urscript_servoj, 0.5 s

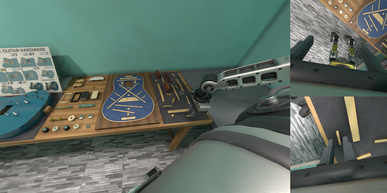R joints 28 104 -66 126 -103 53 -33, 239 -420 39, 0 0 -100, 89 -46 0, 20. L joints 148 15 -132 59 146 -105 30, 458 159 497, 0 0 -100, 0 -100 0, 110. Torso joints 421. Base. Head -31 46. Camera 109 -41 492, 59 -35 -72, -51 -86 0
servoj([0.4834, 1.8184, -1.1444, 2.2033, -1.7907, 0.9215, -0.5757]) # right
rq_move(209) # right
servoj([2.5856, 0.2606, -2.3051, 1.0214, 2.5491, -1.8388, 0.5178]) # left
rq_move(0) # left
set_torso([0.421])
set_base([0.000, 0.000, 0.0000])
set_head([-0.5389, 0.8097])

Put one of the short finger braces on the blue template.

servoj([0.4670, 1.7967, -1.1655, 2.1781, -1.8175, 0.8938, -0.5668]) # right
rq_move(216) # right
set_base([0.000, 0.000, -0.0001])
set_head([-0.5372, 0.8077])
